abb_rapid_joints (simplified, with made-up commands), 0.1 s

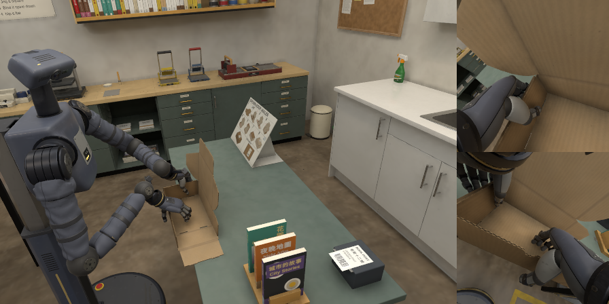R joints -1 14 -39 119 -9 -79 45, 398 -49 818, -2 12 -99, 100 0 -2, 76, tips 15 1 124, 21 91 126, 4 94 123, -12 86 122, -28 88 109. L joints 38 22 -71 104 4 -110 117, 478 105 836, 13 -5 -99, -61 -79 -4, 6, tips 18 -35 123, 21 -63 125, 4 -49 124, -13 -53 122, -27 -55 109. Torso joints 749. Base. Camera 390 -1094 1664, 22 86 -47, 96 -27 -6
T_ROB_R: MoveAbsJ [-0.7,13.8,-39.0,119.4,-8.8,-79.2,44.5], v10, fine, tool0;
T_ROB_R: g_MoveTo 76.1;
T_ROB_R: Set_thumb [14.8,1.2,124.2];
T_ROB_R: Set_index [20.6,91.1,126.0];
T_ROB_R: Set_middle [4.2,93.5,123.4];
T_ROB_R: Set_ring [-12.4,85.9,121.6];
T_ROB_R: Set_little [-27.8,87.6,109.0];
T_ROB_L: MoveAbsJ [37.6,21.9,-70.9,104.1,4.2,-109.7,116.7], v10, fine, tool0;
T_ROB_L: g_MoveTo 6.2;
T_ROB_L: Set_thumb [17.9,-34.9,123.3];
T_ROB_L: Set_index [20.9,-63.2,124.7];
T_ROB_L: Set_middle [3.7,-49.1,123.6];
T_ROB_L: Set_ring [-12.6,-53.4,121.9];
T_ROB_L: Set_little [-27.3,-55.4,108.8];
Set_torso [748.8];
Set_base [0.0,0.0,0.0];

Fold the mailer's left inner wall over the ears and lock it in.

T_ROB_R: MoveAbsJ [-0.4,13.6,-38.6,117.6,-7.1,-79.6,44.3], v80, fine, tool0;
T_ROB_R: g_MoveTo 74.0;
T_ROB_R: Set_thumb [14.7,2.1,124.3];
T_ROB_R: Set_index [20.5,91.3,125.9];
T_ROB_R: Set_middle [4.1,90.3,125.3];
T_ROB_R: Set_ring [-12.5,86.3,121.8];
T_ROB_R: Set_little [-27.8,88.2,109.0];
T_ROB_L: MoveAbsJ [37.0,21.6,-71.4,102.4,4.0,-108.0,116.7], v80, fine, tool0;
T_ROB_L: g_MoveTo 0.0;
T_ROB_L: Set_thumb [13.4,-55.5,114.7];
T_ROB_L: Set_index [20.9,-50.1,120.1];
T_ROB_L: Set_middle [4.7,-43.1,121.1];
T_ROB_L: Set_ring [-12.6,-54.1,121.9];
T_ROB_L: Set_little [-27.4,-55.4,108.8];
Set_torso [747.9];
